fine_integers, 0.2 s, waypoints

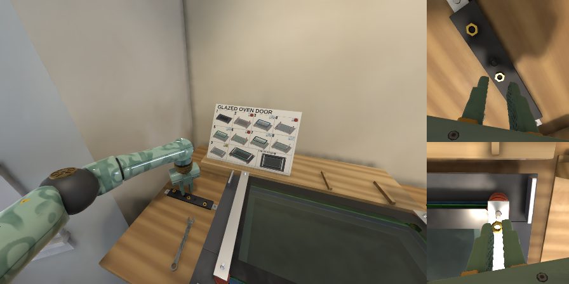R 461 -650 168, 0 0 -100, -11 -99 0, 12. L 620 114 51, -1 1 -100, 44 -90 -1, 24. Base. Head 0 30. Camera 197 0 535, 87 0 -50, 0 -100 0
46077,-65010,16803,-31354,1705,-49,1235,61969,11444,5076,-30488,-7131,126,2442,0,0,0,18,5234

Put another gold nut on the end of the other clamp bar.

46049,-64996,16821,-31349,1704,-48,989,61990,11465,4523,-30502,-7187,-19,2442,2,7,-2,14,5236
